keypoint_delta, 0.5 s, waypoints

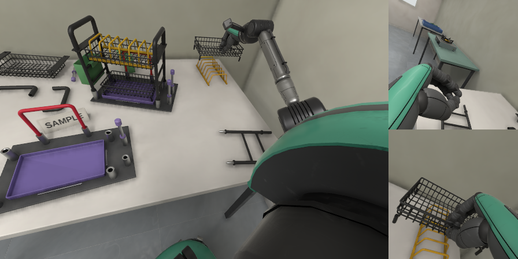R 164 287 748, -20 92 34, -11 -36 93, 0, tips 14 41 124, 24 54 126, 6 55 125, -10 43 56, -21 39 53. L -580 224 3, -36 37 86, 93 19 31, 0, tips 16 -45 121, 24 -54 125, 6 -52 124, -9 -40 58, -21 -37 54. Base. Head -40 40. Camera 482, 9 74 67, 99 -12 0

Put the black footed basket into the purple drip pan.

R500500500500500500500500500t504521491i497488495m499489495r500500500l501500500 L500500500t500497499i500501500m500502499r500500500l500500500 B507577400
